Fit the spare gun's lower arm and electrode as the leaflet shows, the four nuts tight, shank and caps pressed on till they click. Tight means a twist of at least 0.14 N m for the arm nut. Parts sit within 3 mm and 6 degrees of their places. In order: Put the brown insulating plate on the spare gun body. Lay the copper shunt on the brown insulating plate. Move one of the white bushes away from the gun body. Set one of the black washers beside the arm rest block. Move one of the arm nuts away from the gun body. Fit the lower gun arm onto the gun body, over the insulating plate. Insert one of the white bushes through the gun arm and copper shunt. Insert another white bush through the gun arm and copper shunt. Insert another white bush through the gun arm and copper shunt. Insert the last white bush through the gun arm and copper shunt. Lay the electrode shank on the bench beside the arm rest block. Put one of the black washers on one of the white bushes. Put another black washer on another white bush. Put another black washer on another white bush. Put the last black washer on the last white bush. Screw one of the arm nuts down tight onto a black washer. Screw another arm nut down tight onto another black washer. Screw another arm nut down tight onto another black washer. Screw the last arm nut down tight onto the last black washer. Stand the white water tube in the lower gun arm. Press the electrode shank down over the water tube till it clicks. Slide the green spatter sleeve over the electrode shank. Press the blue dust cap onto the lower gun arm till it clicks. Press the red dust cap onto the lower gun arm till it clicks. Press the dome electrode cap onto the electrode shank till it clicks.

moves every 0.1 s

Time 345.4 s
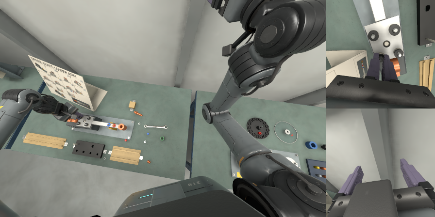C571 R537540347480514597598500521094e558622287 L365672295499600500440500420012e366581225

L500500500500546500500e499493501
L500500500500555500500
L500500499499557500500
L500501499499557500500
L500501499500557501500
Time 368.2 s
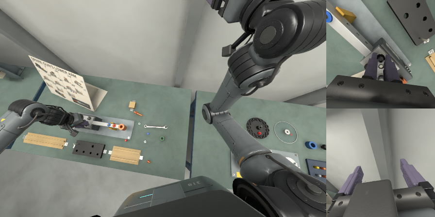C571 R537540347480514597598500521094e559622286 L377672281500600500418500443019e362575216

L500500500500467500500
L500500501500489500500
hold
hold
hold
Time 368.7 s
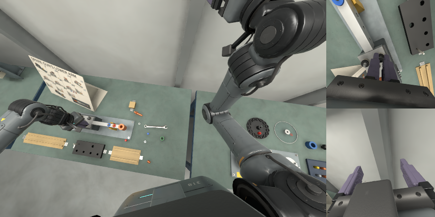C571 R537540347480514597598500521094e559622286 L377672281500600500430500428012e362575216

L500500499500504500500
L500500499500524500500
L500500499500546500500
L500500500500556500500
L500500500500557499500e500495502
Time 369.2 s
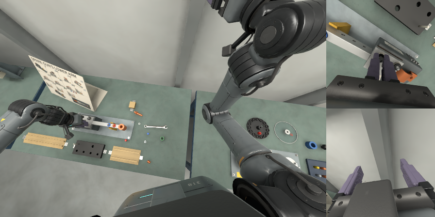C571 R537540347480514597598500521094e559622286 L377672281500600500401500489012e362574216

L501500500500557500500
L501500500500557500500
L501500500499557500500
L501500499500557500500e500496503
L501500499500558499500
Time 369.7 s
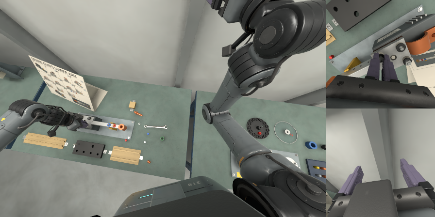C571 R537540347480514597598500521094e559622286 L377672281500600500444500583012e362572217

L501500499499558499500
L501500499499557500500
L501500499500557500500e500495502
L501500499500557500500
L501500499499557500500
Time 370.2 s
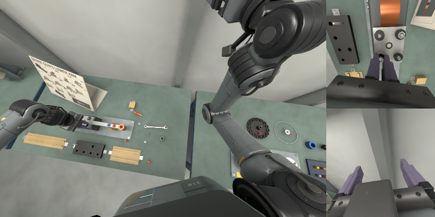C571 R537540347480514597598500521094e559622286 L377672282499600500547500588012e362570217

L501500499499557499500
L501500499500558499500
L501500498500558500500e499494503
L501500498499557500500
L501500498499557499500
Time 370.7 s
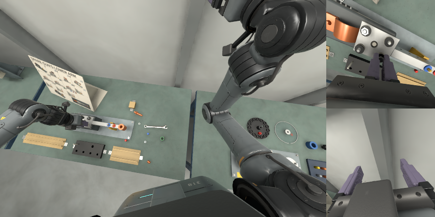C571 R537539347480514597598500521094e558621287 L377671282500600500600500498012e363568218

L501500498499557499500
L501500498500557500500
L501500498500557500500e500494501
L500500498499557500500
L500500498499554500510
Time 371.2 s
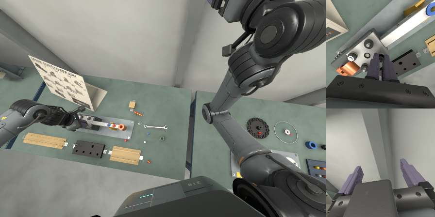C571 R537540347480514597598500521094e558622286 L377672282500600500546500411012e363566219

L500500498499533500507
L500500499499511500500
hold
hold
L500500500500500500500
hold
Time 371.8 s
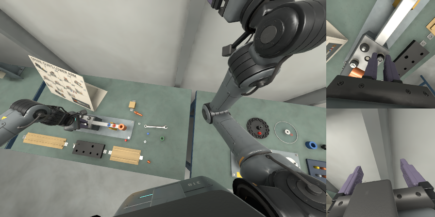C571 R537540347480514597598500521094e558622286 L377672281500600500527500404019e363566219

hold
L500500500500476500500
L500500500500451500500
L500500500500443500500e499502499
L500500500500443500500
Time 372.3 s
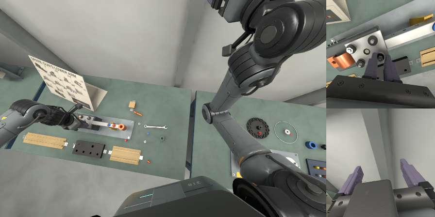C571 R537540347480514597598500521094e558622287 L377672281500600500582500443019e363567219

L500500501500443500500
L500500499500443500500
L500500499500443500500e499502499
L500500500500442501500
L500500501500443501500
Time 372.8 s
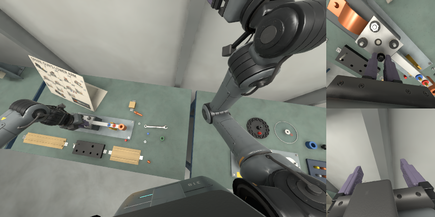C571 R537540347480514597598500521094e559622286 L377672281500600500589500547019e362569218

L500500500500443500500
L500500500500443500500
L500500500500443500500e500502501
L500500500500443500500
L500500501500442500500
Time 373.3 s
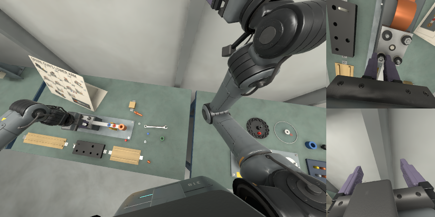C571 R537540347480514597598500521094e559622286 L377672281500600500500500600019e362571217

L500500500500442500500
L500500500500443500500
L500500499500443500500e500501501
L500500500500443500500
L500500500500443500500
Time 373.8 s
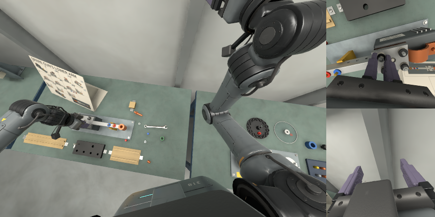C571 R537540347480514597598500521094e559622286 L377672281500600500411500546019e362573216

L500501499499442500500
L500500500500442500500
L500499501500443500500e500501501
L500500500500443500500
L500500500500447500481
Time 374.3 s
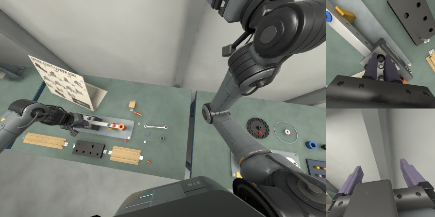C571 R537540347480514597598500521094e559622286 L377672281500600500418500443019e362574216

L500500499500467500500
L500500500500489500500
hold
hold
L499500500500500500500
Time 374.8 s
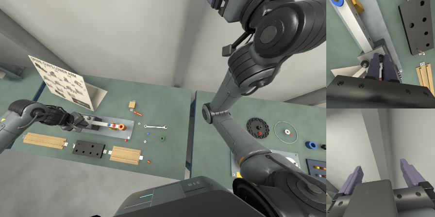C571 R537540347480514597598500521094e558622287 L377672281500600500430500428012e362575216

L499500500500504500500
L500500500500524500500
L500500500500546500500e500495502
L500500500500556500500
L500500500500557500500
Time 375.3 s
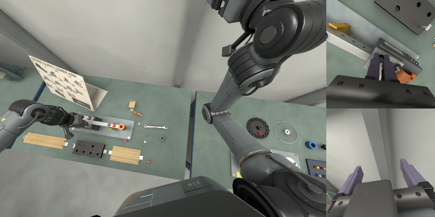C571 R537540347480514597598500521094e559622286 L377672281500600500401500489012e362574216

L500500500500557500500
L501500500500557500500
L501500500500557500500e500495502
L501500500500558500500
L502500500500558500500
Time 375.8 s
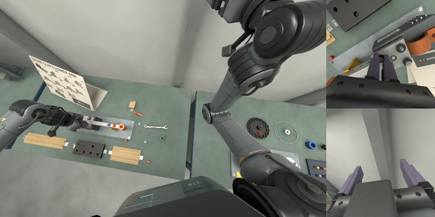C571 R537540347480514597598500521094e559622286 L377672281499600500444500583012e362572217

L502500500500557499500
L502500500500557499500e500495502
L502500499499557499500
L502500499499558500500
L502500499500558500500
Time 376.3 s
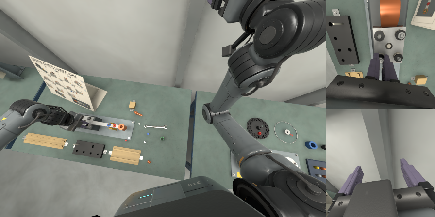C571 R537540347480514597598500521094e559622286 L377672282499600500548500588012e362571217

L502500498500557499500
L502500498499557499500e500495503
L502500498499557500500
L502500498499558500500
L501500497499558500500
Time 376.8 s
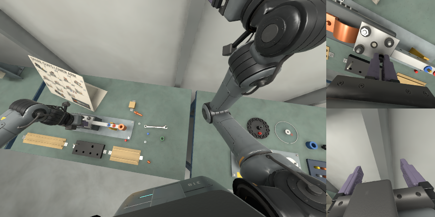C571 R537539347480514597598500521094e558621287 L377672282500600500600500498012e363568218

L501500497499557500500e500494503
L501500497499557500500
L500500497499558500500
L500500497499557500500
L500500498499553500510e501494503
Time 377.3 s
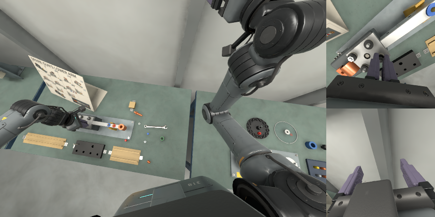C571 R537540347480514597598500521094e558622286 L377672282500600501546501411012e363567219

L499500498499533500507
L499500498499511500500
hold
L500500500500496500500
L500500501500476500500
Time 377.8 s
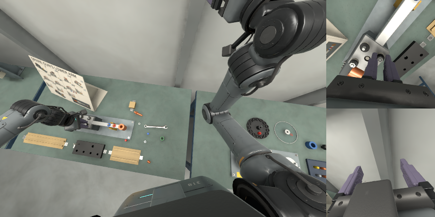C571 R537540347480514597598500521094e559622286 L377672281500600500534500406019e363566219

L500500500500454500500
L500500500500444500500
L500500500500443500500e499501500
L500500500500443500500
L500500500500443500500
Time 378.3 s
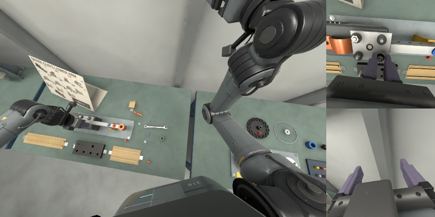C571 R537540347480514597598500521094e559622286 L377672281500600500599500483019e363568219

L500500499500443500500
L500500500500443500500
L500500501500443500500
L500500501500443500500e500502502
L500500500499442500500
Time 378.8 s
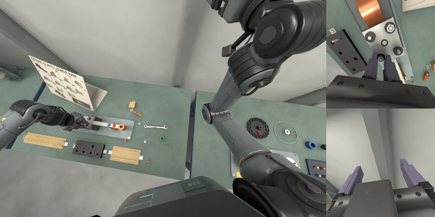C571 R537540347480514597598500521094e559622286 L377672281500600500561500579019e362570218

L500500500499442500500
L500500499500443501500
L500500500500443501500
L500500500500443500500e500502501
L500500500500443500500
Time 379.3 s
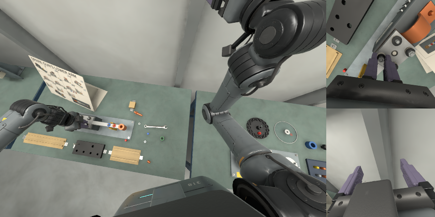C571 R537540347480514597598500521094e559622286 L377672281500600500458500591019e362572217

L500500500500443500500
L500500499500443500500
L500500500500442500500e500501500
L500500500500442500500
L500500501500443500500
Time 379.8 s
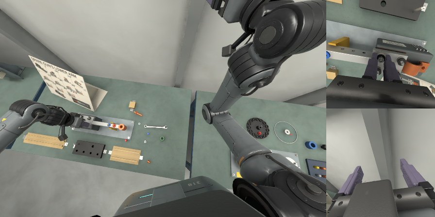C571 R537540347480514597598500521094e559622286 L377672281500600500400500504019e362574216

L500500500500443500500
L500500500500443500500
L500500500500447500481e500500501
L500500500500467500500
L500499500500488500500
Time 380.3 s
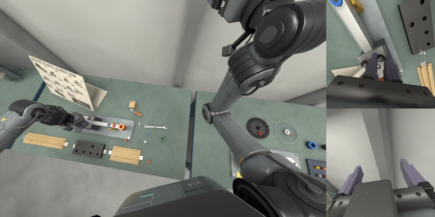C571 R537540347480514597598500521094e559622286 L377672281500600500430500428019e362574216

hold
hold
hold
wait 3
L500501500500525500500
L500501500500549500500
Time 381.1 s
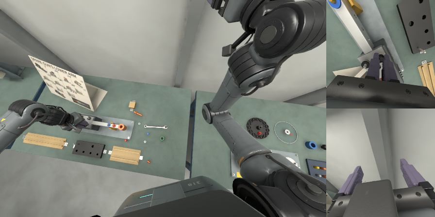C571 R537540347480514597598500521094e558622286 L377672281500600500421500439012e362574216

L500501500500556500500
L500501500500557500500
L500501500500558500500e500495502
L501501500500558500500
L501501500500558500500
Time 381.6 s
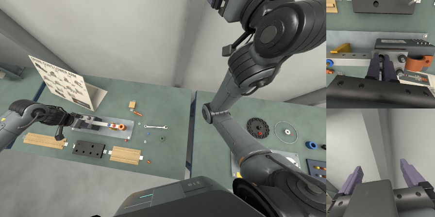C571 R537540347480514597598500521094e559622287 L377672281500600500409500542012e362573217

L501501500500558500500
L501501500500557500500
L502501500500557499500e500494501
L502501500500557499500
L502501499500558500500
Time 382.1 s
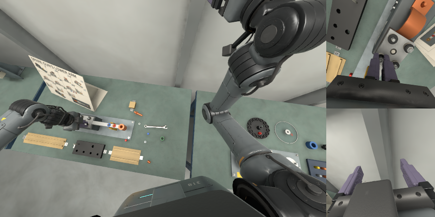C571 R537540347480514597598500521094e559622287 L377672282500600500495500600012e362571217

L502501499500558500500
L502501499499557499500
L502501498499557499500e500495504
L502501498500557499500
L502501498500558500500
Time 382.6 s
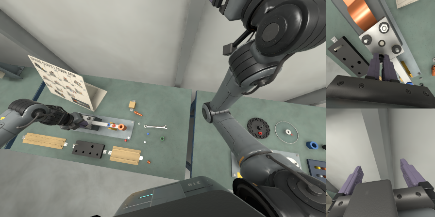C571 R537539347480514597598500521094e558621287 L377671282500600500586500551012e362568218

L501501498499558500500
L501501498499557500500e501495504
L501501498499557500500
L501501498499558500500
L500501498499557500500
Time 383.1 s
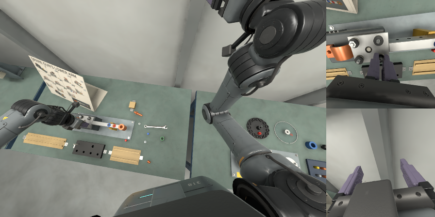C571 R537540347480514597598500521094e559622286 L377672282500600500584500446012e363568219

L500501498499557499500e500494503
L500501498499553499510
L500501498500533500507
L500501498500512500500
hold
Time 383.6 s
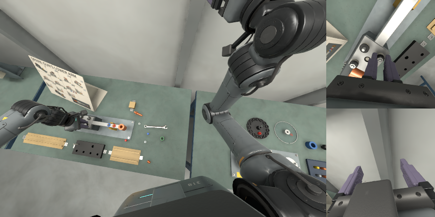C571 R537540347480514597598500521094e559622286 L377673281500600500527500404019e363566219

L500500501500496500500
L500500501500475500500
L500500500500454500500
L500500500499445500500
Re500500500 L500500500500443500500e500501500
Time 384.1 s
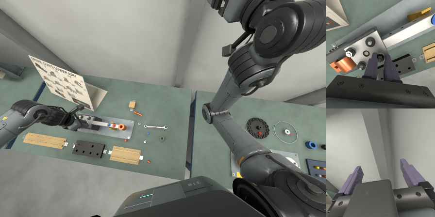C571 R537540347480514597598500521094e559622287 L377673281500600500575500434019e363568219

L500500500500442500500
L499500500500442500500
L500500500500443500500
L500500500500443501500
L500500500500443501500
